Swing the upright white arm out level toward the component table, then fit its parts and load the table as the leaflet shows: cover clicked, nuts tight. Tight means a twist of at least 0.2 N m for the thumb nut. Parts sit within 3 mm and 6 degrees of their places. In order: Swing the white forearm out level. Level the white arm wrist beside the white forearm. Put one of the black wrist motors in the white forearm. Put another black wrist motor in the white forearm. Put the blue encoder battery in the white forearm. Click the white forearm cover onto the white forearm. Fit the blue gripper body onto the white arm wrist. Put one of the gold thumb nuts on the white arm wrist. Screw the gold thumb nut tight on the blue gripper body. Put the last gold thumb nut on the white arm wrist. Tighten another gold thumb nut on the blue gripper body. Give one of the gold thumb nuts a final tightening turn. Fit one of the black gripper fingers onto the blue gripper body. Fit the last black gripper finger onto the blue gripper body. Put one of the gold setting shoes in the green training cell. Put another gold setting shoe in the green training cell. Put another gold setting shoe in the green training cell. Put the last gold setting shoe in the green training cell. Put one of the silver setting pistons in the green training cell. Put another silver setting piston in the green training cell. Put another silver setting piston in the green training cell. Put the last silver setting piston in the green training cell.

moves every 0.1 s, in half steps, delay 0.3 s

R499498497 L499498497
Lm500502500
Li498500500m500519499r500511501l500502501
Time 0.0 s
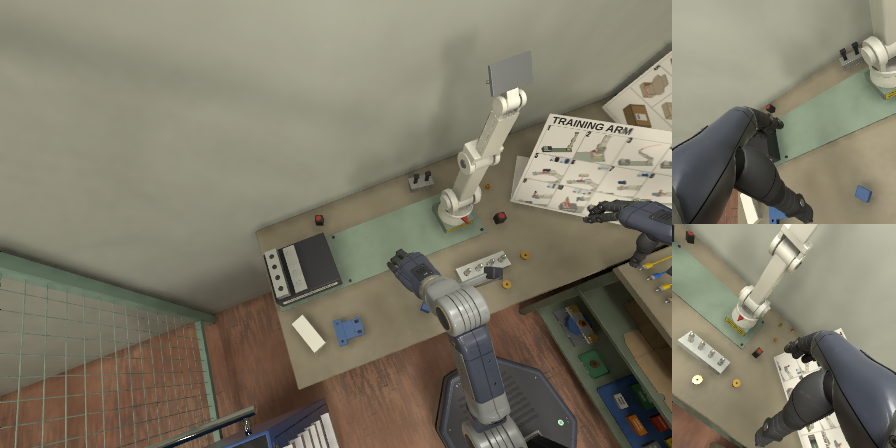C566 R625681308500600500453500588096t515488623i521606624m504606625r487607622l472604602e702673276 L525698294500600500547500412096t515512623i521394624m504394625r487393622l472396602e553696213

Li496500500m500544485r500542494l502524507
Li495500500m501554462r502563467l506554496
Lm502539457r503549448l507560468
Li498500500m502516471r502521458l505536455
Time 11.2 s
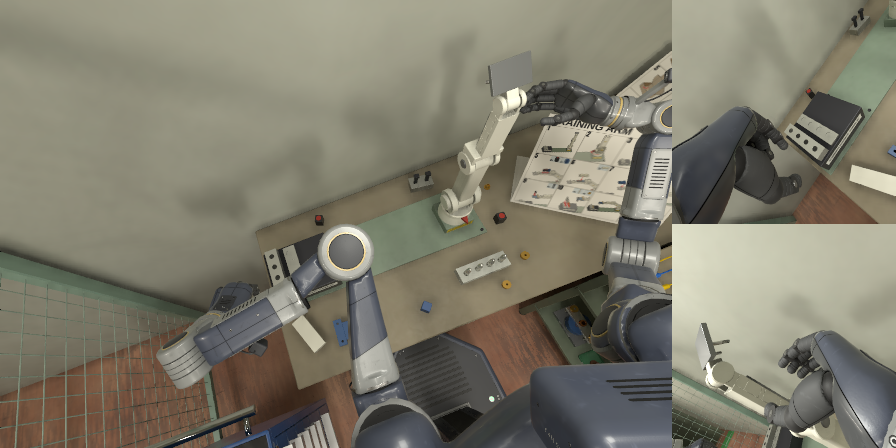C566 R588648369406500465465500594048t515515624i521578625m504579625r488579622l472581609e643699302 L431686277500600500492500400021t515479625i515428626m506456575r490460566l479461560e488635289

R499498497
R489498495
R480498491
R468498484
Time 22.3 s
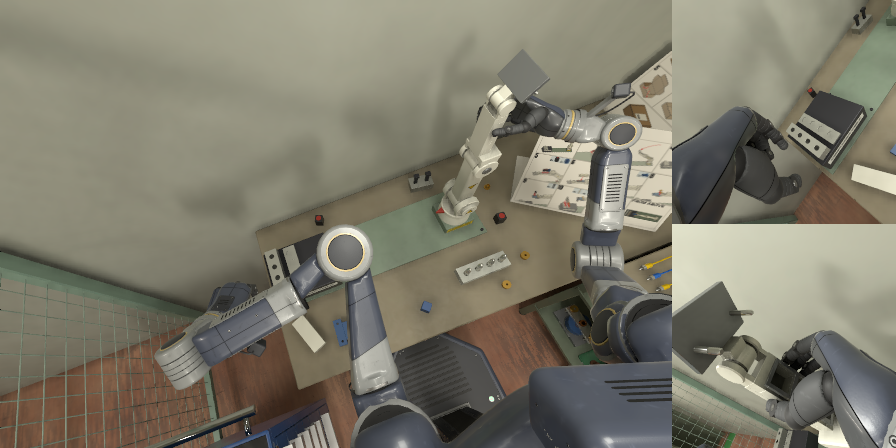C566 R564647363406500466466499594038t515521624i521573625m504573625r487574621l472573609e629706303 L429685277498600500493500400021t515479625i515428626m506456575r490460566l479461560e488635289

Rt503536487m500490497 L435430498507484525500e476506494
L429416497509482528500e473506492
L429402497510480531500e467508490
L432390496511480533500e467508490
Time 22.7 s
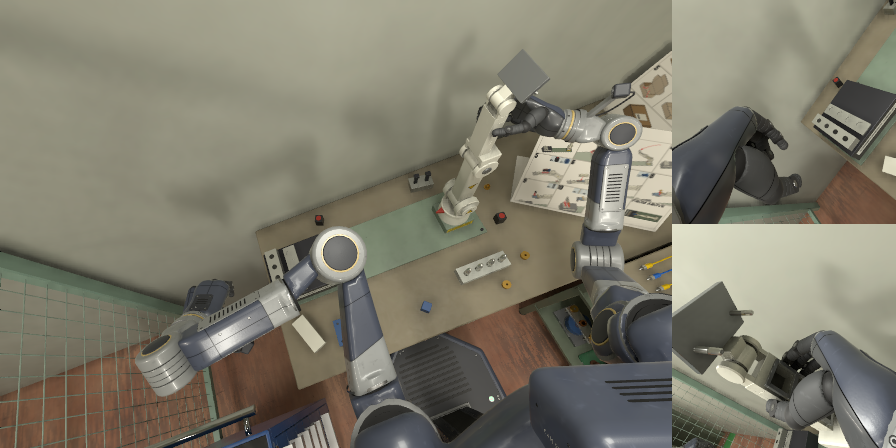C566 R564647363406500466466499594038t515520624i520573625m504574625r487574621l472573609e629706303 L416672277482598503503504400021t515479625i515428626m506456575r490460566l479461560e483636288

L437378498511482535500e464512488
L445370502512484538500e460516487
L457366509510488537500e457514483
L470366518509490535500e458514481
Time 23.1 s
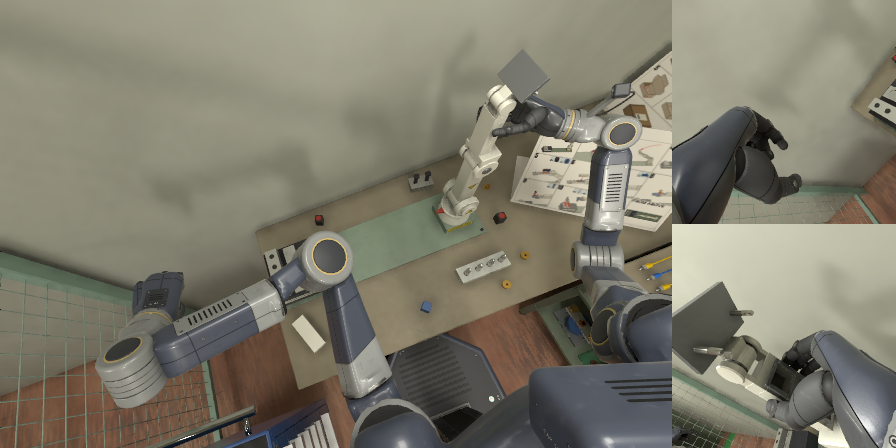C566 R564647363406500466466499594038t515520624i520573625m504573625r487574621l472573609e629706303 L400648277459591506516514402021t515479625i515428626m506456575r490460566l479461560e476637286

L482372525508494532500e454512475
L493384536507498529500e453512473
L501400547504500526500e454514471
L509420554500502520500e455514469
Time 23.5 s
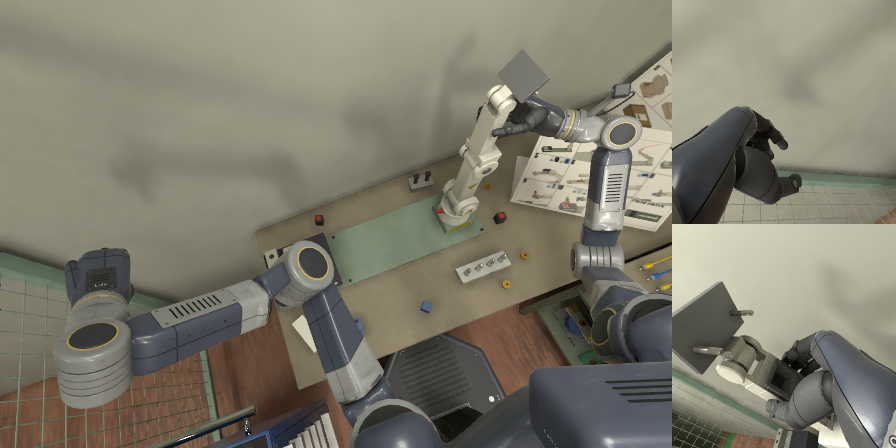C566 R564647363406500466466499594038t515520624i520573625m504573625r487574621l472573609e629706303 L392619281437577507518524405021t515479625i515428626m506456575r490460566l479461560e466639281

L511444559498504514500e453512464
L509468563496504509500e455514463
L507492564493502501500e460512463
R501500498 L501512562491502496500e462510461
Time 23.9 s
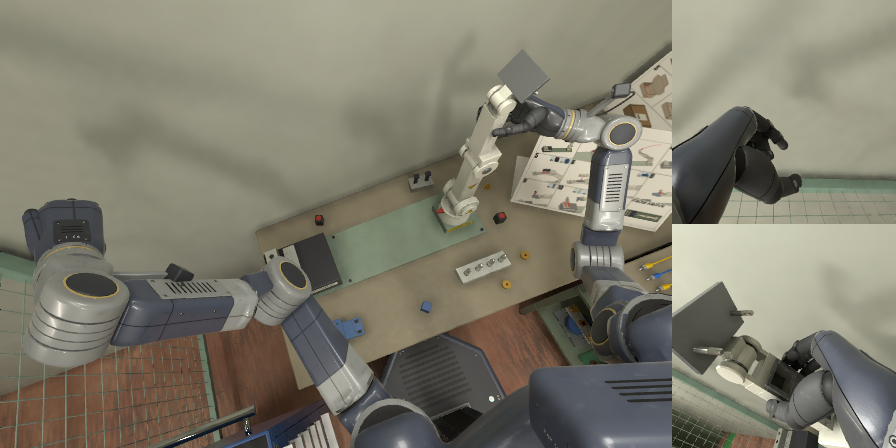C566 R564647363406500466466499594038t515520624i520573625m504573625r487574621l472573609e629706303 L393602291427567507514526405021t515479625i515428626m506456575r490460566l479461560e458641276

L495530555491500491500e463508460
L491546546490498487500e467508461
L486556537492496483500e468504459
L480562526493492482500e471504461
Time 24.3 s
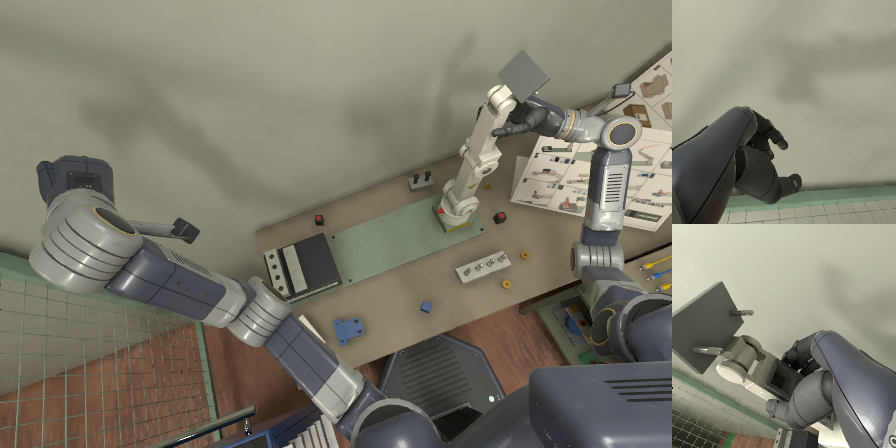C566 R564647363406500466466499594038t515520624i520573625m504573625r487574621l472573609e629706303 L393603306427569502514518403021t515479625i515428626m506456575r490460566l479461560e447643265

L477564516494490480500e478504466
L479564508494490480500e481502470
L478558501495490482500e482500470
L478552495496490485500e485502474
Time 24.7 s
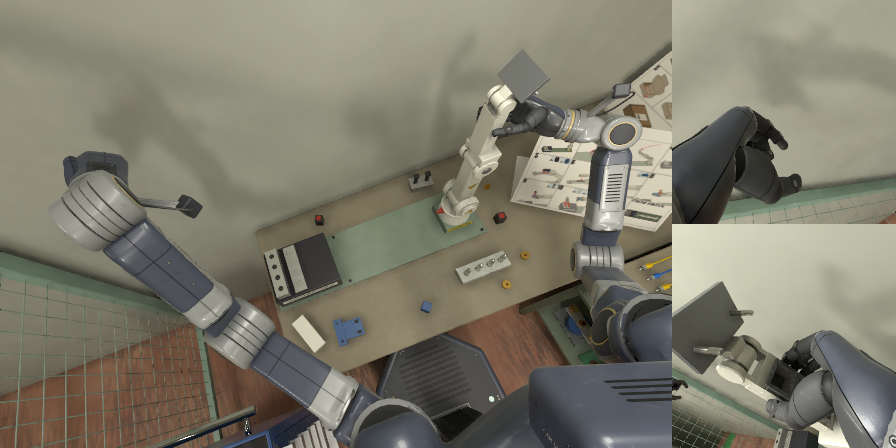C566 R564647363406500466466499594038t515520624i520573625m504574625r487574621l472573609e629706303 L389616312438578493522509403021t515479625i515428626m506456575r490460566l479461560e441644257

L482544492498490486500e490502483
L485536494499490488500e492500483
L492526494500492491500e494498489
L494514493498496495500e498496495
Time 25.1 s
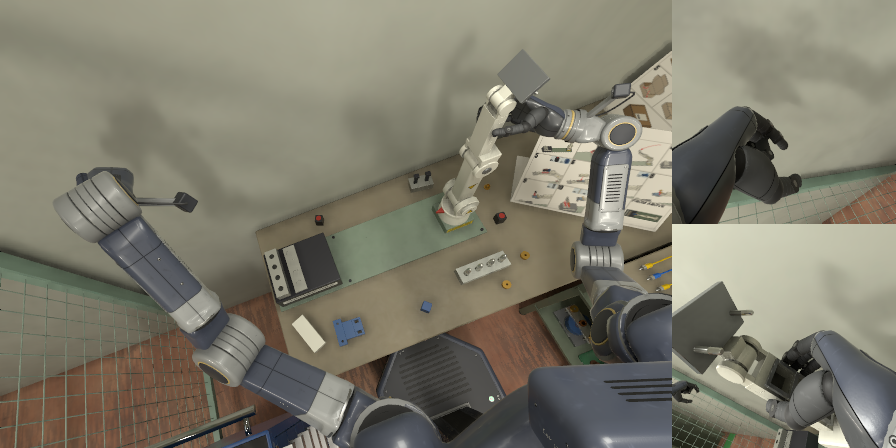C566 R564647363406500466466499594038t515520624i520573625m504574625r487574621l472573609e629706303 L385628311448584486530502405021t515479625i515428626m506456575r490460566l479461560e438644251

L499506497499500497500
Rt503537487m501489497
hold
hold
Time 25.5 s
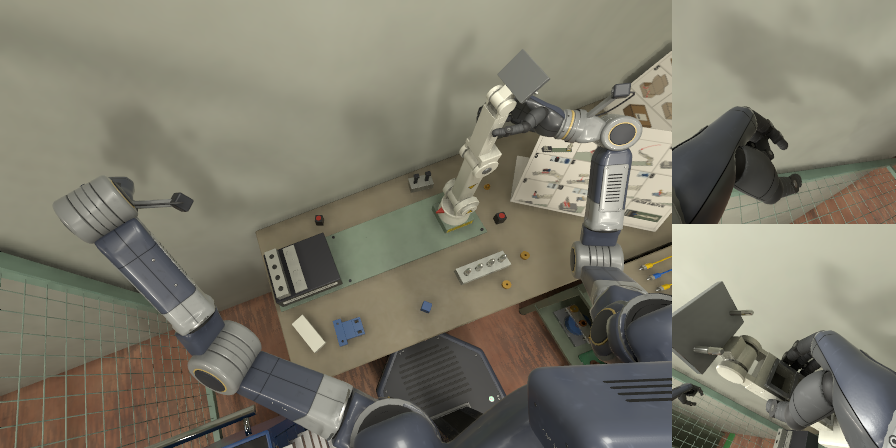C566 R564647363406500466466499594038t515520624i520573625m504574625r487574621l472573609e629706303 L383633311453586483534500406021t515479625i515428626m506456575r490460566l479461560e437644249

hold
hold
L503498497
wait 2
R499500497
R490500493501500494500 L501498498
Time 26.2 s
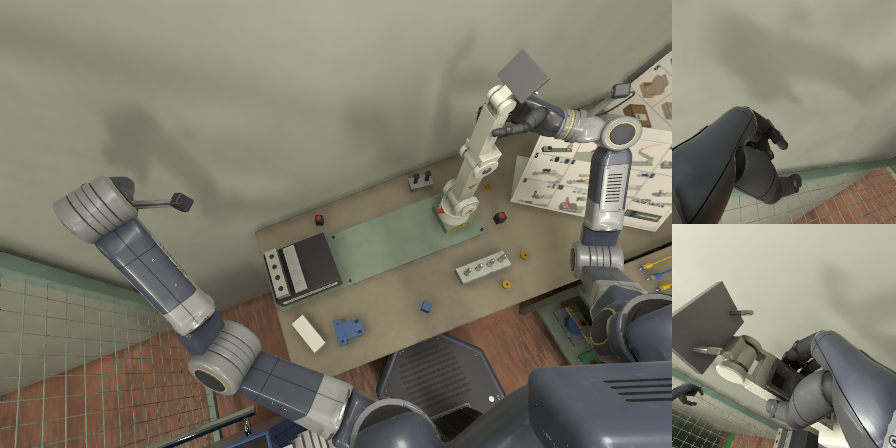C566 R564647363406500466466499594038t515520624i521573625m504574625r487574621l472573609e629706303 L384633311453587483534500406021t515479625i515428626m506456575r490460566l479461560e437644249

R474502489503500488500
R448504479507500479500
R425508471508500471500t502538486i500480495m500489497
R412512466510500467500
R407516463511500465500
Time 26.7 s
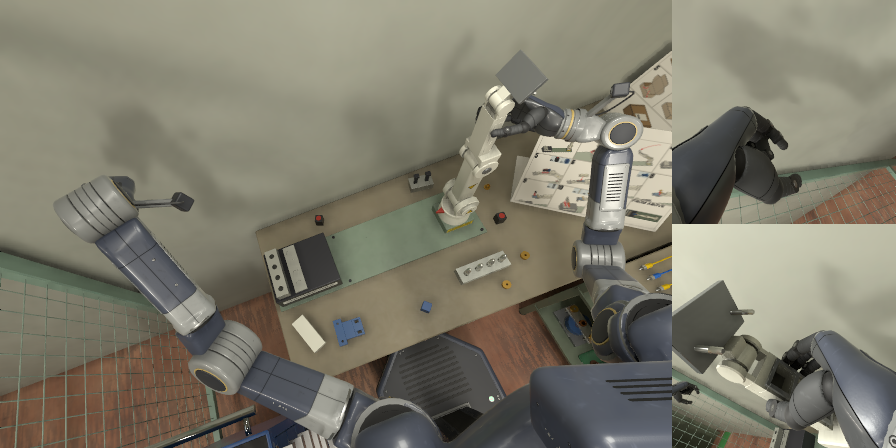C566 R563647362406504466466499594038t515520624i521573625m504574625r487574621l472573609e630705304 L384632311453587483534500406021t515479625i515428626m506456575r490460566l479461560e437644249

R405522462511500465500
R405528462511500465500e484462537
R405536462511500465500e479460537
R405542462511500465500e469462536
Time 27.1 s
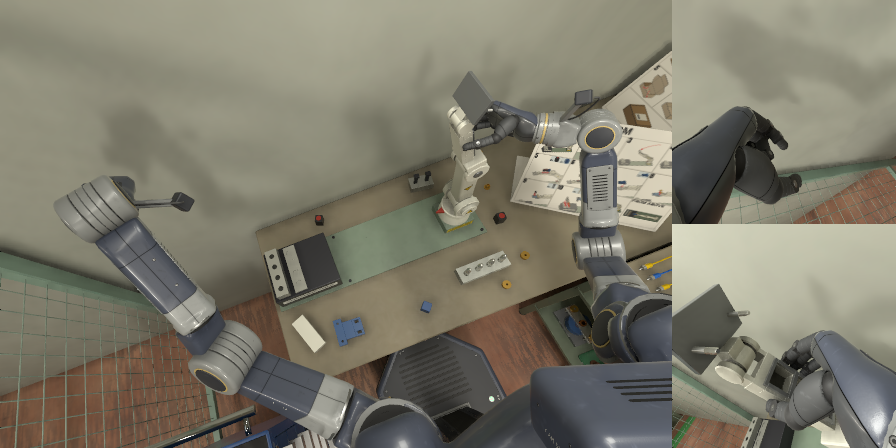C566 R547650357409528468466499594038t515520624i521573625m504573625r487573621l472573609e629700309 L384632311453587483534500406021t515479625i515428626m506456575r490460566l479461560e437644249

R407550463511500465500e459464534
R411556465511500465500t503537487i499481495e451466531
R416562467511500465500e446468529
R420566469512500468500e443470525
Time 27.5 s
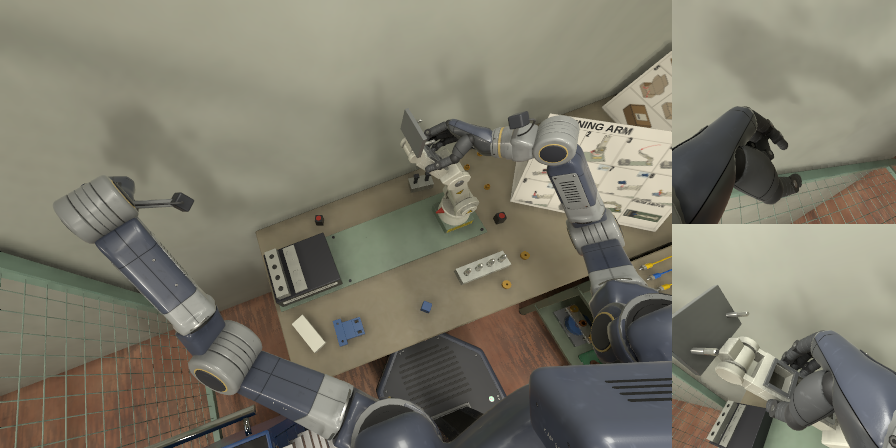C566 R528658350420553471466500594038t515520624i521573625m504573625r487574621l472573609e624692317 L384632311453587483534500406021t515479625i515428626m506456575r490460566l479461560e437644249

R425570471512500468500
R433572475510500467500
R444568479511502465500
R453562482513502466500
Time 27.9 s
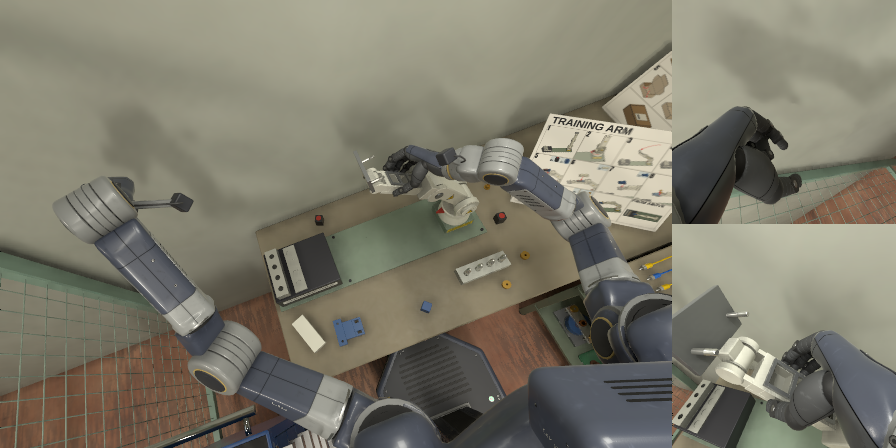C566 R509674343439576478465500594038t515520624i521573625m504573625r487573621l472573609e610683324 L384633311453587483534500406021t515479625i515428626m506456575r490460566l479461560e437644249

R466554487512500468500
R475546491512500468500e447466505
R485540494513502466500
R491538496513502466500
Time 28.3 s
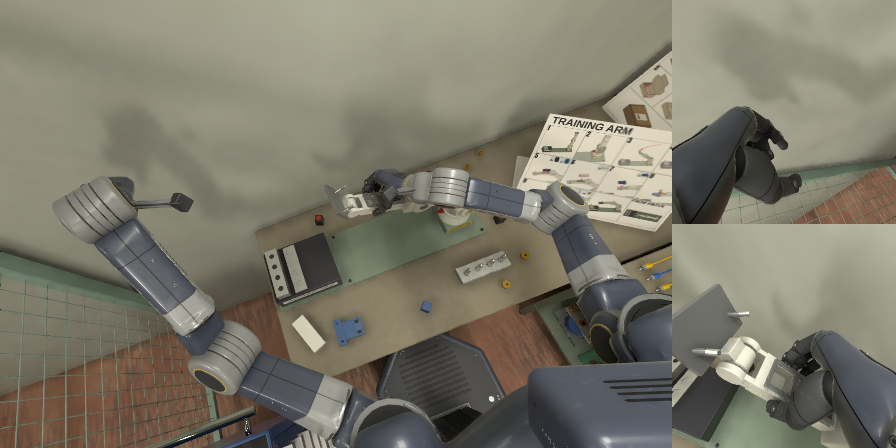C566 R499688339458589485466500594038t515520624i521573625m504573625r487573621l472573609e600679326 L383632311453587483534500406021t515479625i515428626m506456575r490460566l479461560e437644249

R493540497512500468500
R495538498511500470500
R498528499511502476500
R500516500506502485500t502528492i500486497m500493498r501496499l501498500
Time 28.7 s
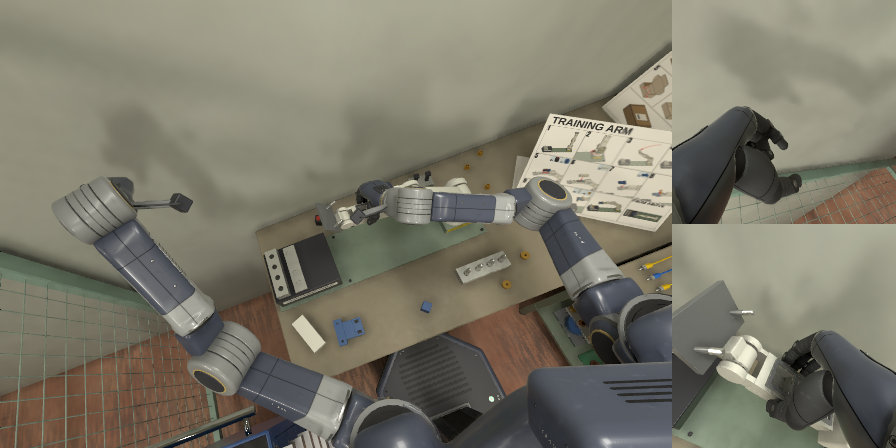C566 R496699338485599494465500594038t515520624i521573625m504573625r487574621l472573609e587672326 L383632310453587483534500406021t515479625i515428626m506456575r490460566l479461560e437644249

Rt500510498i500495499m500497499r500499500l500499500
R502502501501500498500t500499500i500501500m500501500r500501500l500501500
Rt500499500i500502500m500502500r500502500l500502500
Rt500498500i500504500m500504500r500504500l500504500
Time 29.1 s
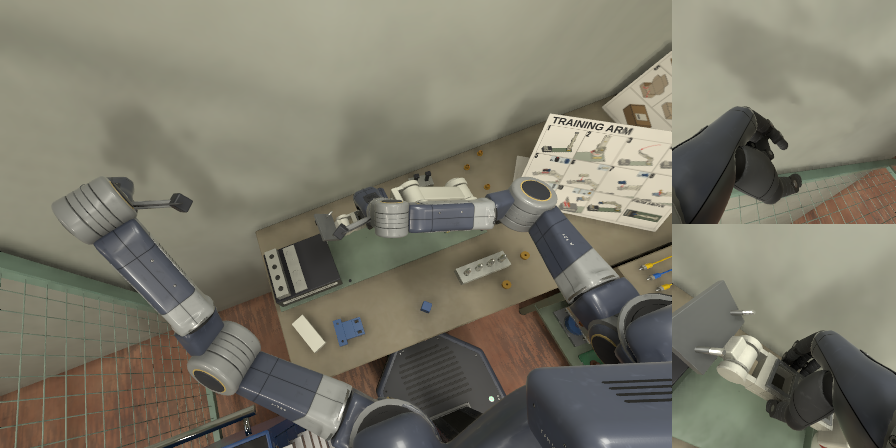C566 R496704338500600499466500594038t515520624i521573625m504573625r488574621l472573609e581670325 L383633310453587483534500406021t515479625i515428626m506456575r490460566l479461560e437644249

Rt500498500i500505500m500505500r500505500l500505500
Rt500490499i500510500m500510500r500510500l500509500
Ri500506500m500506500r500506500l501507500
Rt500496500l501505500
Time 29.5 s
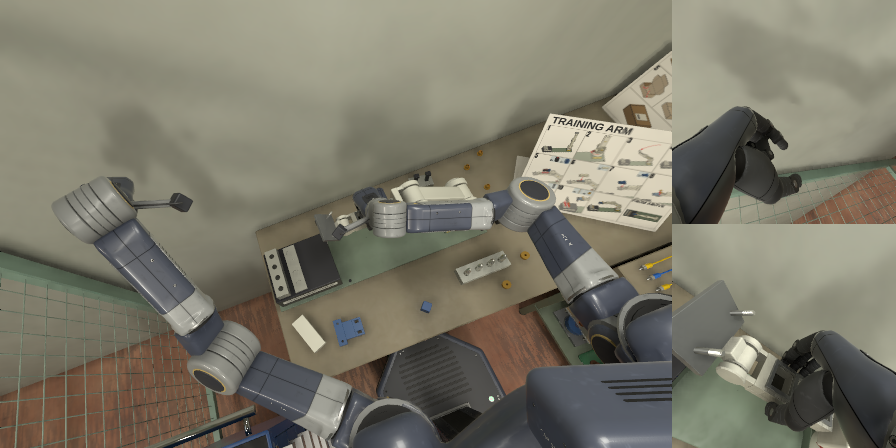C566 R495704338500600500466500594045t515516624i521576625m504576625r487577621l472576609e581670325 L383633311453587483534500406021t515479625i515428626m506456575r490460566l479461560e437644249

Rl500503500
R502496496t500502500
R502486496t500502500
R502470496
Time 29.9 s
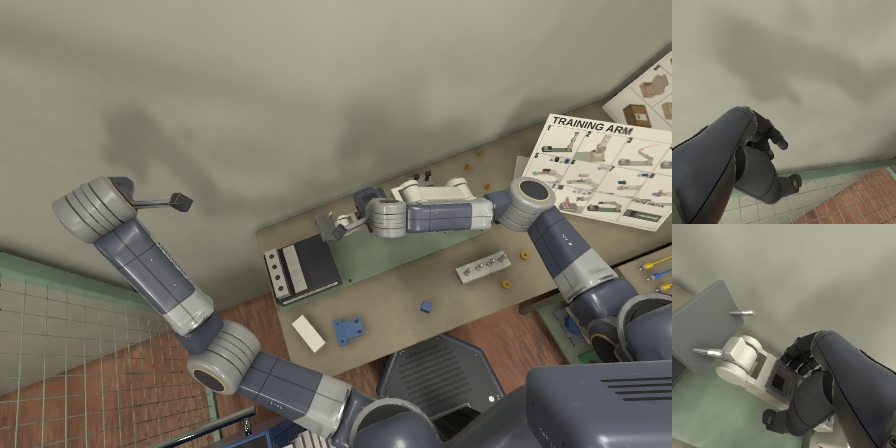C566 R495704338500600500466500594060t515509624i521583625m504583625r487584622l473585609e581670325 L383633311453587483534500406021t515479625i515428626m506456575r490460566l479461560e437644249

R500446496e490468502
R495424496e484456502
R486420492500498500500e473452497
R475428487500494500500e465458491
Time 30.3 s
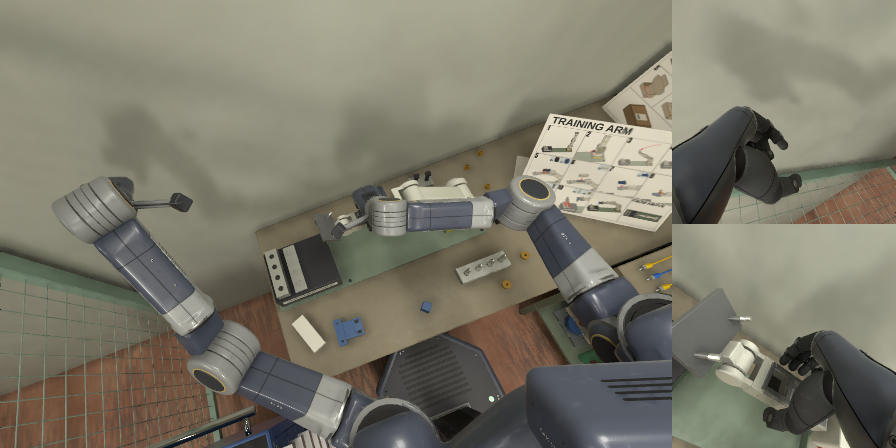C566 R495698338500600500466500594058t515510624i521583625m504583625r487584622l472586609e580667325 L383633311453587483534500406021t515479625i515428626m506456575r490460566l479461560e437644249

R454442480500490500500e451458483
R437458474500486500500
R429468473502484501500
R432474472502484501500
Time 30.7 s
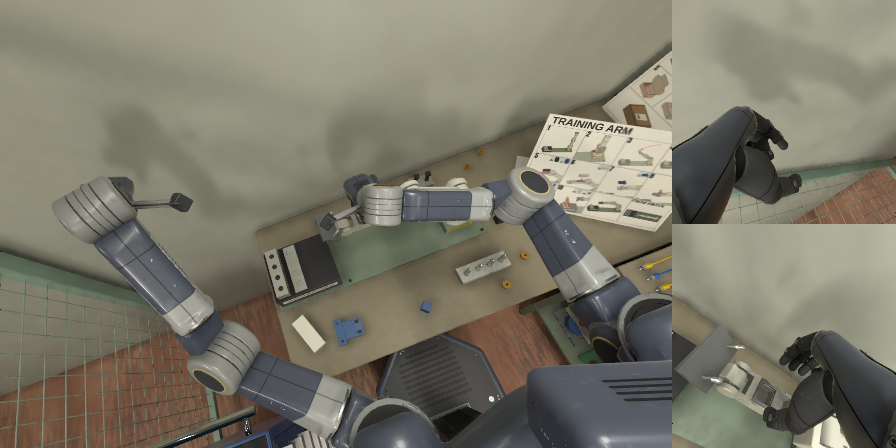C566 R489683335500600499462501592058t515510624i521583625m504583625r487584622l472586609e573657323 L383633311453587483534500406021t515479625i515428626m506456575r490460566l479461560e437644249

R448480479501488503500
R467486485501492503500
R488492493
R499496497500498500500
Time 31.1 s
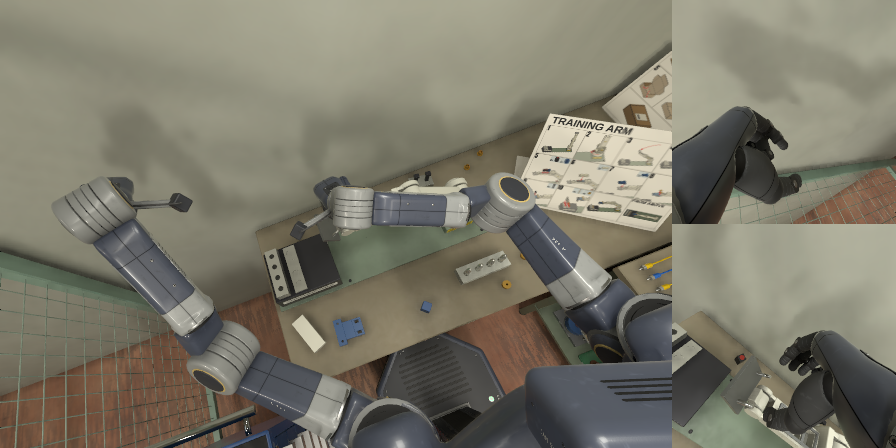C566 R474677330500600500452500588058t515510624i521583625m504583625r487584622l472586609e561652317 L383633310453587483534500406021t515479625i515428626m506456575r490460566l479461560e437644249

hold
hold
hold
L503498497
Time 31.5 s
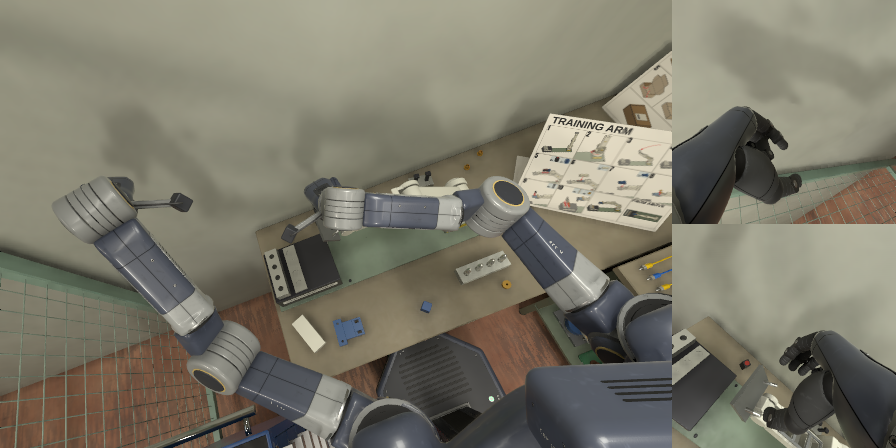C566 R472676329500600500450500587058t515510624i521583625m504583625r487584622l472586609e559651315 L383633311453587483534500406021t515479625i515428626m506456575r490460566l479461560e437644249

R507500499
R509500500
hold
hold
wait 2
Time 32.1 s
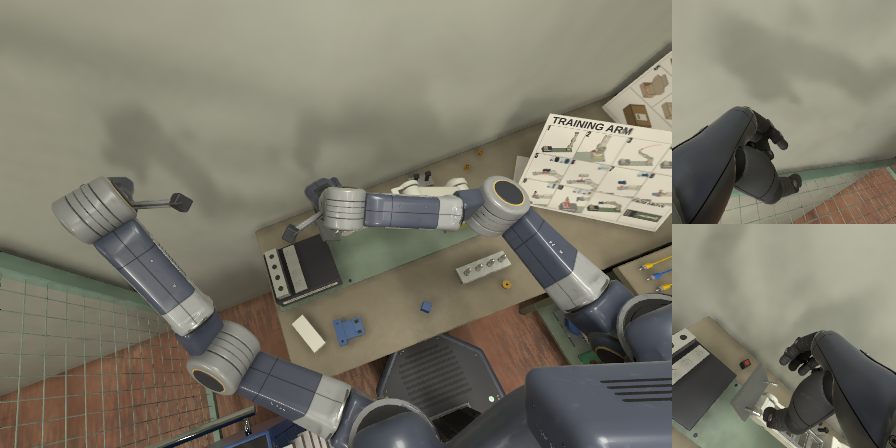C566 R472676329500600500450500587058t515510624i521583625m504583625r487584622l472586609e560652316 L383633311453587483534500406021t515479625i515428626m506456575r490460566l479461560e437644249

R503498499t500497501i499504501m500495499r500499500
Rt500491501i498511501m501479489r500484495l500495501
Rt500484500i496517499m501467472r501463477l503472494
Rt500482498i495517497m502469459r502461458l507453472
Rt501487498i498511498m500485466r504477457l506463453
Ri498505499m501495480l503485461
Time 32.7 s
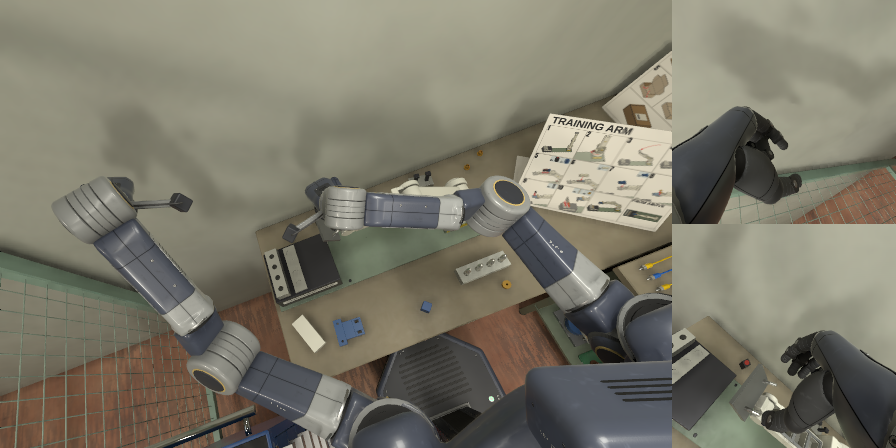C566 R472676329500600500450500587061t515504625i519591626m505567618r487572618l473582610e560652316 L383633311453587483534500406021t515479625i515428626m506456575r490460566l479461560e437644249

Rm501498493l500499482
Rm501499496l500502495
Rt499508501i499496501r500501495l500501497
Rt499512501i499489501m500500499
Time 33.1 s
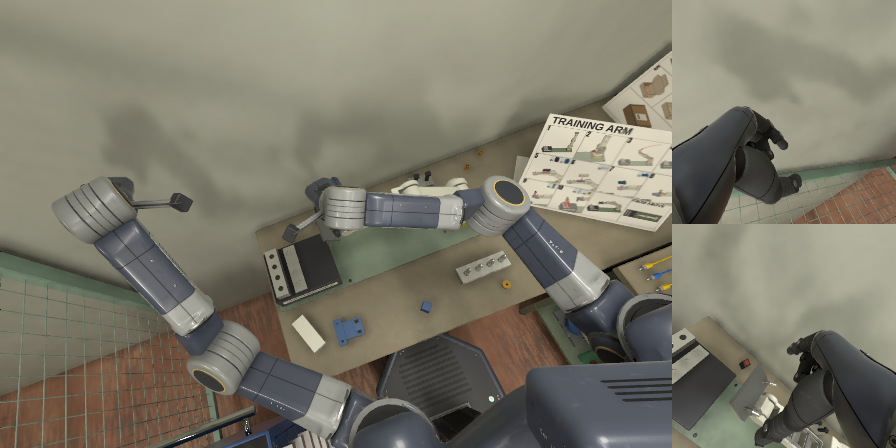C566 R472676329500600500450500587072t515488623i516606624m506544577r490540571l479538564e560652316 L383633311453587483534500406021t515479625i515428626m506456575r490460566l479461560e437644249

Rt500514501i500488501r500500497
Rt500512500i500487500
Rt500513500i500487500
Rt500513500i500487500
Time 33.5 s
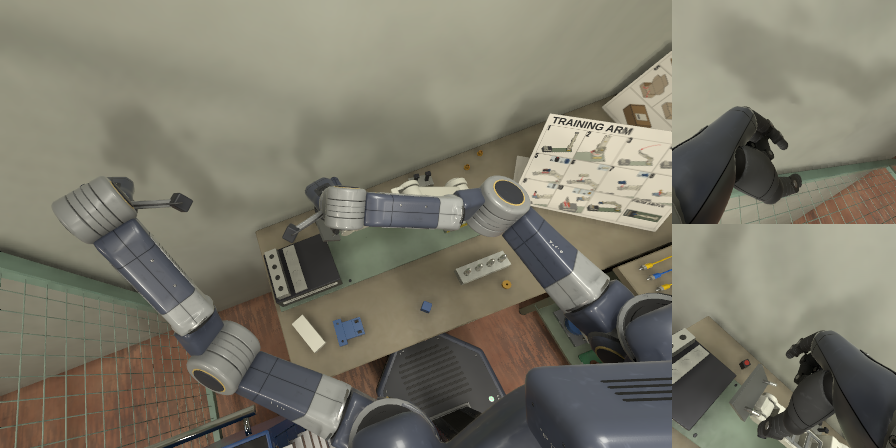C566 R472676329500600500450500587058t515498624i515597625m506544574r490541566l478539560e560652316 L383633311453587483534500406021t515479625i515428626m506456575r490460566l479461560e437644249

Rt500513500i500487500
Rt500510500i500488500
Rt500509500i500495500
Rt500502500i500495500
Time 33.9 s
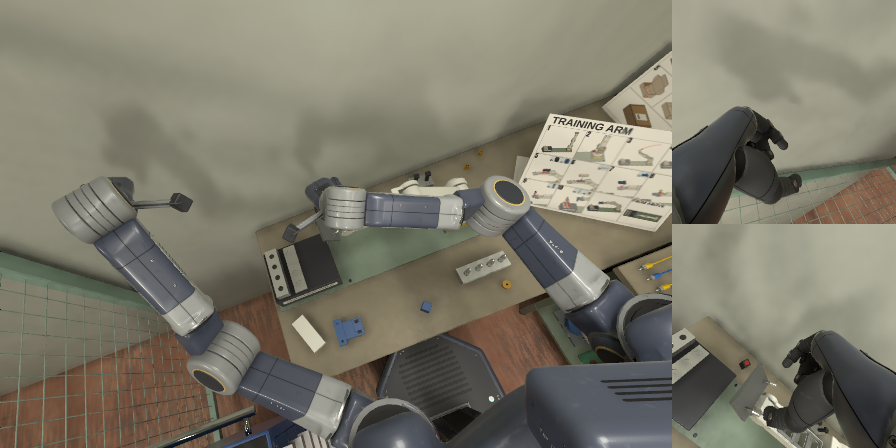C566 R472676329500600500450500587030t515516624i515578625m506544575r490540566l478539560e560652316 L383633311453587483534500406021t515479625i515428626m506456575r490460566l479461560e437644249

Rt500502500
Rt501504499i501495499m500500499l501500499
Rt502517496i502484496m500500497r500500498l501501498
Rt500505499i500495499m500500499r500500499l501500500
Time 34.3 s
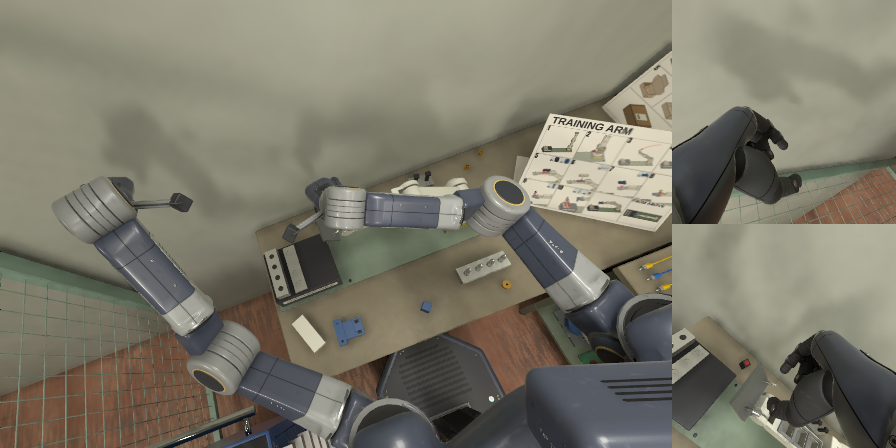C566 R472676329500600500450500587020t515522624i515570625m506543574r490540566l478539560e560652316 L383633311453587483534500406021t515479625i515428626m506456575r490460566l479461560e437644249

R503500497t501511497i501490497m500500498r500501498l500500498
R502512496t499491502i499509502m500500502r500500501l500500501
R497528497l500500501
R492550494e495520498
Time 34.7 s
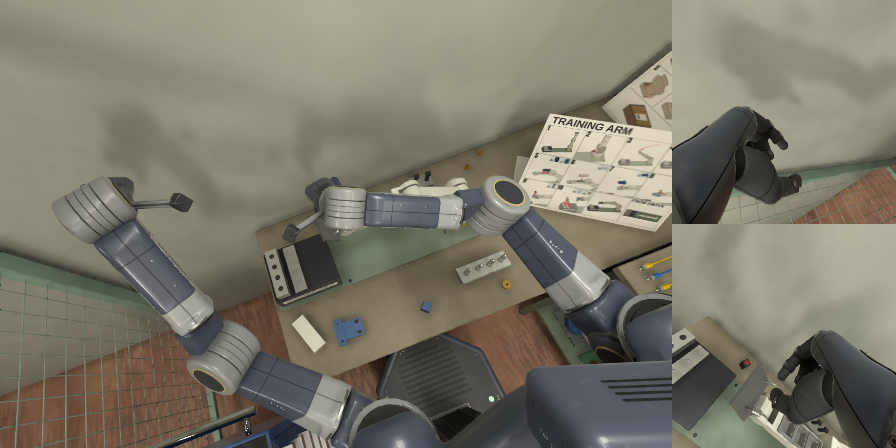C566 R472676329500600500450500587005t516532622i516561623m506543572r490540565l479539559e560652316 L383633311453587483534500406021t515479625i515428626m506456575r490460566l479461560e437644249

R486564492i499503501
R483562490
R481554489
R483548490
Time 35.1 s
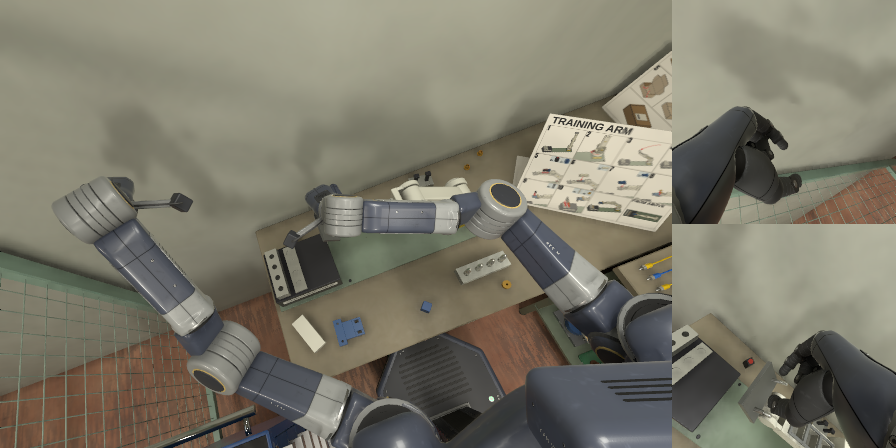C566 R470686328500600500450500587017t515525624i515569625m506543574r490540566l479539559e559656315 L383633311453587483534500406021t515479625i515428626m506456575r490460566l479461560e437644249

R484546491
R488544493
R492542494
R497534497
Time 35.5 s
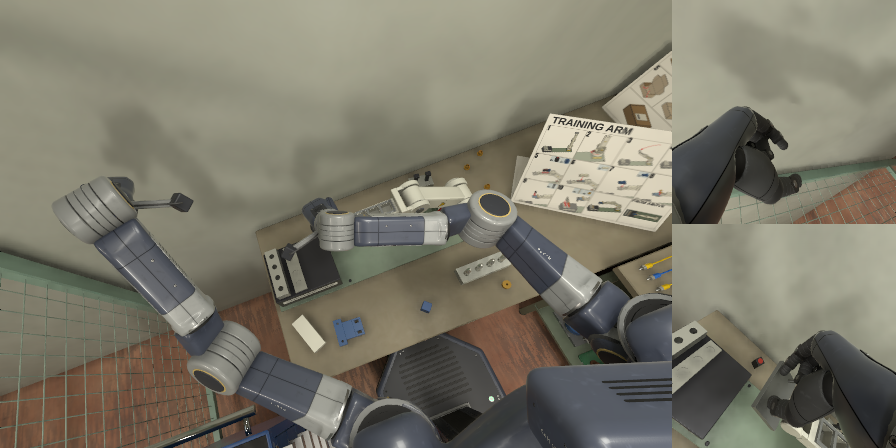C566 R466697327500600500450500587017t515524624i515569625m506543574r490540566l479539559e556662313 L384632310453587483534500406021t515479625i515428626m506456575r490460566l479461560e437644249

R501522498i501501500
R503512499
hold
R504512500
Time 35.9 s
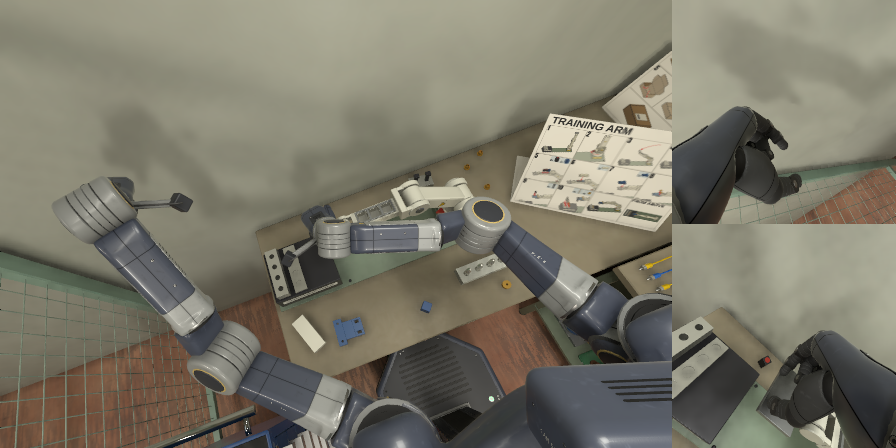C566 R464703326500600500450500587017t514524624i515569625m506543574r490540566l479539559e556665312 L383633311453587483534500406021t515479625i515428626m506456575r490460566l479461560e437644249

Rt502501500
R504510500t501506499i500494499m500500499r500500499l500500499
R504502500t502512498i501488498m500500497r500500497l500500497e499492502
R504490500t502514497i501486497m500500498r500500498l501500498
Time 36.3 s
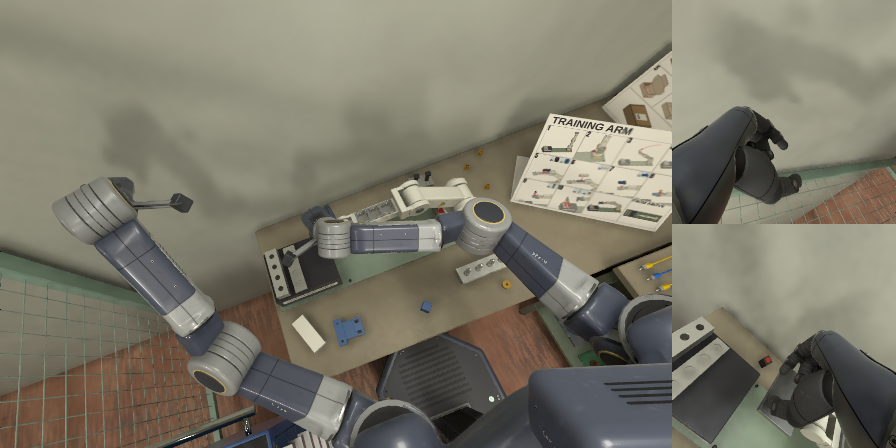C566 R464703326500600500450500586017t514524624i516569625m506543574r490540566l479539559e555665312 L384633310453587483534500406021t515479625i515428626m506456575r490460566l479461560e437644249

R507468503t501506499i500495499
R514448502t500492501i499508501m500500501r500500501l500500501
R535448505500502500500t499485503i499515503m500500502r500500502l500500502
R560458509500504500500t499487502i499513502
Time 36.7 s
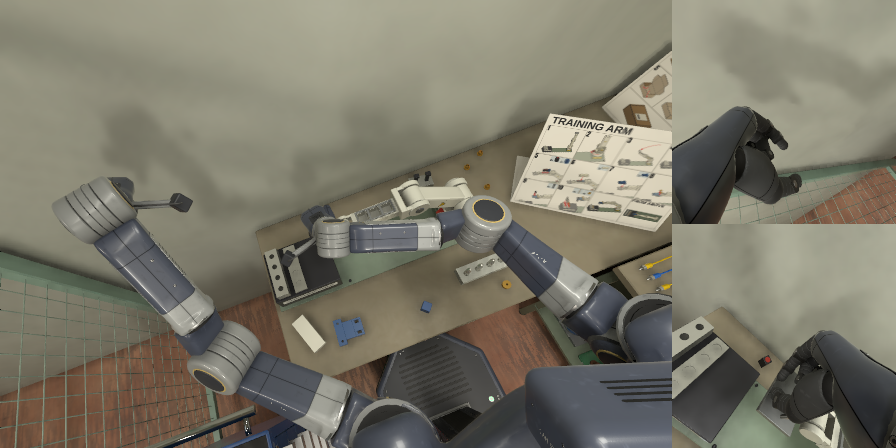C566 R464702326500600500450500587000t516536622i516558623m507543572r490540564l479539557e556663312 L383633311453587483534500406021t515479625i515428626m506456575r490460566l479461560e437644249

R582472517500508500500
R599480520500510500500t500497500e573504543
R607484521500508500500e580502542
R607484521498508499500
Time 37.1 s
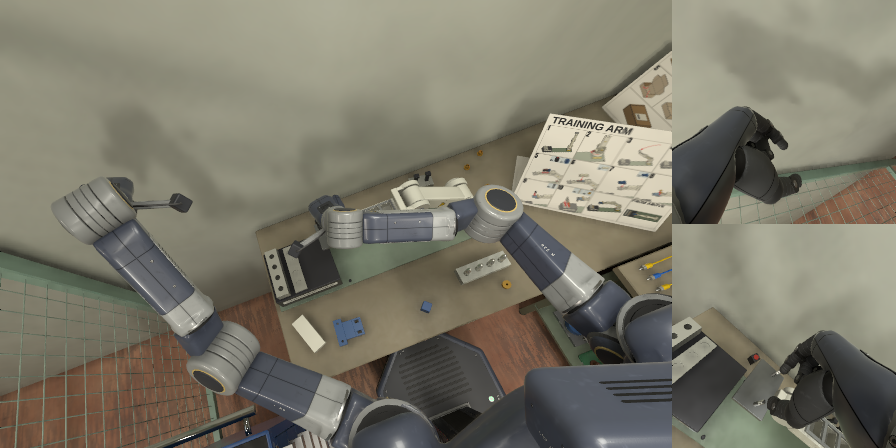C566 R475691329500600500453500588022t515521624i515573626m507543574r490540566l479539559e564661318 L383632310453587483534500406021t515479625i515428626m506456575r490460566l479461560e437644249

R607484521498508499500
R605484520498506499500
R606486523501506498500e586506518
R606488523501504498500e588502513
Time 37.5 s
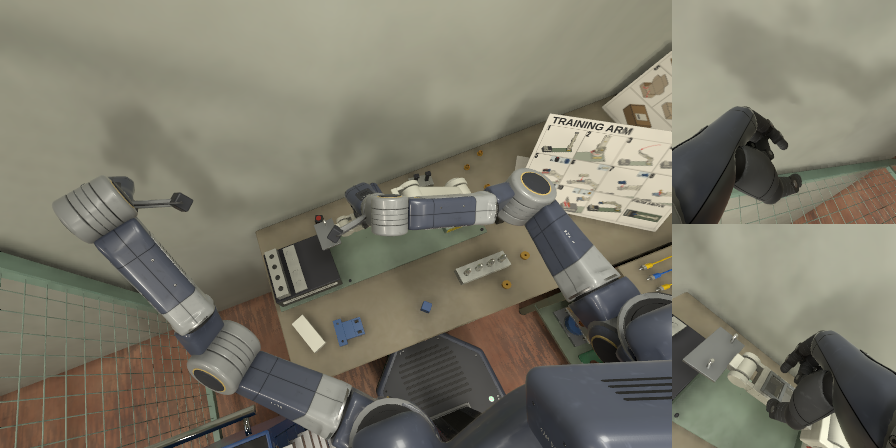C566 R498688334499600500459499591023t515520624i515573626m507543574r490540566l479539559e582663326 L383633311453587483534500406021t515479625i515428626m506456575r490460566l479461560e437644249

R606488523498502499500e593508506
R606490523498502499500
R603500524
R599516524500502500500
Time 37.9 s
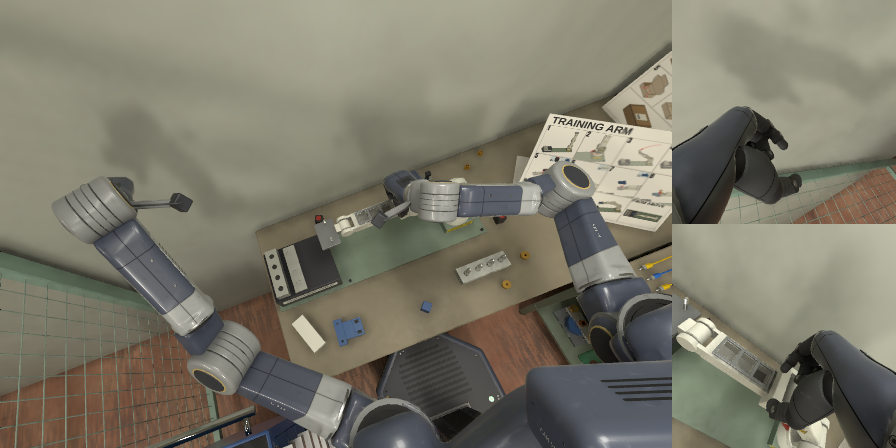C566 R520685339499600500461499592023t515520624i515573626m507543574r490540566l479539559e602665329 L383633311453587483534500406021t515479625i515428626m506456575r490460566l479461560e437644249

R593534522e591538472
R591548521498502499500e590540463
R589554522499502497500e587546456
R589554522501502498500e585548446
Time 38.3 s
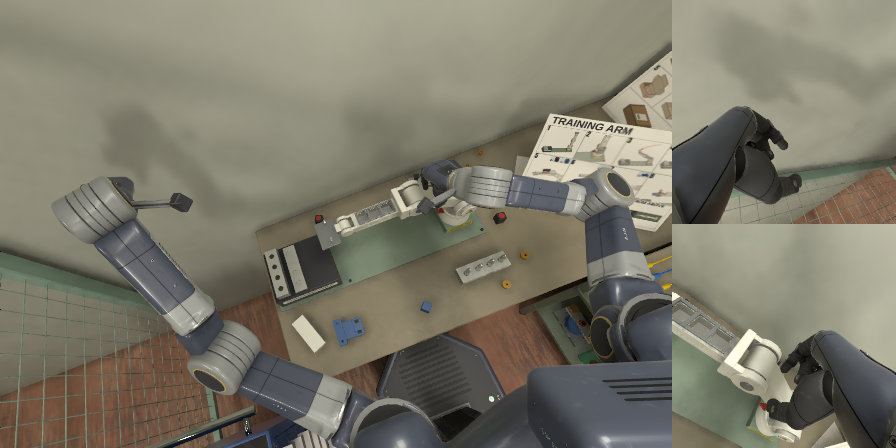C566 R539687344499600500463499593023t515520624i515573626m507543574r490540566l479539559e618670327 L383633311453587483534500406021t515479625i515428626m506456575r490460566l479461560e437644249

R589554522e578548436
R589556522500502500500e573548429
R589556522e566544424
R587556521500502500500e556540422
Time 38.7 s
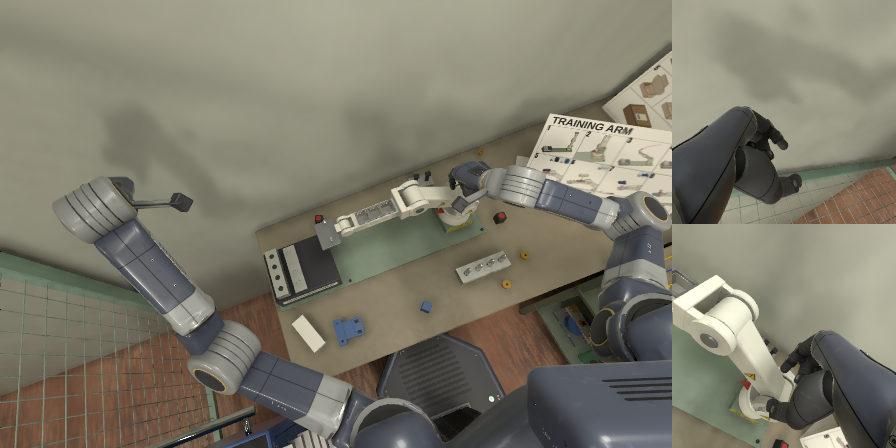C566 R558699349500600500464500593023t515520624i515573626m507543574r490540566l479539559e637679318 L383633311453587483534500406021t515479625i515428626m506456575r490460566l479461560e437644249

R583560519500504500500e546538422
R578566517500504500500
R569576511500506500500
R560584507500508500500
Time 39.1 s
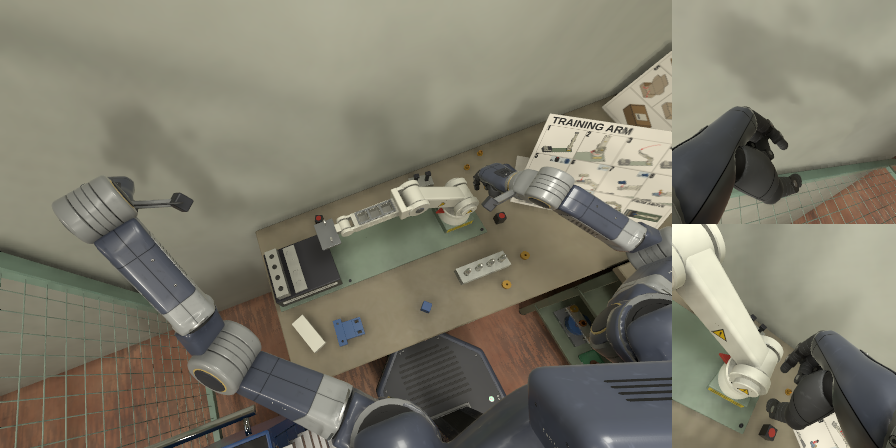C566 R579714355500600500465500594023t515520624i515573626m507543574r490540566l479539559e654691297 L384632311453587483534500406021t515479625i515428626m506456575r490460566l479461560e437644249

R554590506500510500500e504538436
R552590506501510498500e502532442
R550586505501510498500e496530446
R547580503502510501500e492526453
